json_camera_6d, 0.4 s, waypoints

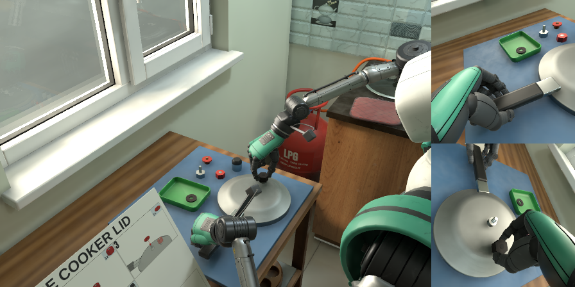R 137 93 1193, 3 82 57, -93 23 -27, 11, tips 15 27 124, 15 62 125, 7 45 62, -10 43 56, -22 42 51. L 5 234 1034, 22 55 81, 84 32 -44, 26, tips 15 -25 124, 21 -66 125, 4 -66 125, -12 -66 121, -28 -65 109. Base. Camera 819, -3 -83 -56
{"right": {"position": [0.137, 0.093, 1.193], "rotation": [0.356, 0.522, -0.775, -0.934, 0.229, -0.275], "gripper": 0.011, "thumb": [0.015, 0.027, 0.124], "index": [0.015, 0.062, 0.125], "middle": [0.007, 0.045, 0.062], "ring": [-0.010, 0.043, 0.056], "little": [-0.022, 0.042, 0.051]}, "left": {"position": [0.005, 0.234, 1.034], "rotation": [0.502, -0.774, 0.387, 0.837, 0.321, -0.442], "gripper": 0.026, "thumb": [0.015, -0.025, 0.124], "index": [0.021, -0.066, 0.125], "middle": [0.004, -0.066, 0.125], "ring": [-0.012, -0.066, 0.121], "little": [-0.028, -0.065, 0.109]}, "base": [0.000, 0.000, 0.000]}

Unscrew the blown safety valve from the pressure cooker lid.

{"right": {"position": [0.136, 0.094, 1.194], "rotation": [0.890, 0.238, -0.388, -0.455, 0.516, -0.726], "gripper": 0.000, "thumb": [0.018, 0.055, 0.115], "index": [0.020, 0.038, 0.116], "middle": [0.006, 0.045, 0.063], "ring": [-0.010, 0.043, 0.056], "little": [-0.021, 0.041, 0.051]}, "left": {"position": [0.005, 0.234, 1.035], "rotation": [0.494, -0.776, 0.392, 0.843, 0.316, -0.437], "gripper": 0.012, "thumb": [0.018, -0.057, 0.112], "index": [0.021, -0.050, 0.120], "middle": [0.004, -0.058, 0.122], "ring": [-0.012, -0.061, 0.120], "little": [-0.027, -0.064, 0.109]}, "base": [0.000, 0.000, 0.000]}
